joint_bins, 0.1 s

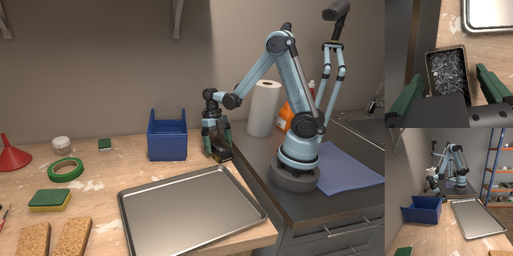R joints 9 32 149 7 111 -161, 285 -17 39, -34 17 -93, 45 89 0, 94. Camera -12 715 545, 44 -76 -48, -86 -51 3

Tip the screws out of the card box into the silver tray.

128 130 131 129 128 130 255
